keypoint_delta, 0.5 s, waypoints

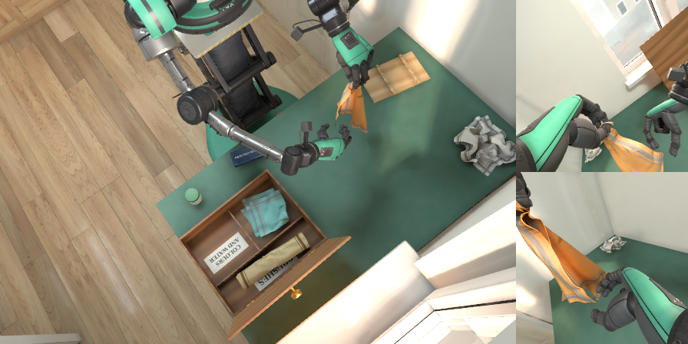R 88 1206 565, 13 56 82, 96 13 -24, 30, tips 15 24 124, 24 69 125, 7 69 125, -10 40 66, -21 39 59. L 136 1019 613, 18 95 -26, -53 31 78, 0, tips 20 -45 122, 24 -59 125, 6 -54 124, -10 -43 56, -22 -42 51. Base. Camera 2203, -11 93 34, 99 12 0

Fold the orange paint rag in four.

R503501525496499501504500499t500500500i500499500m500499500r500500500l501500500 L501500500t497493497i499508497m500503498r500500500l501501500 B500500500
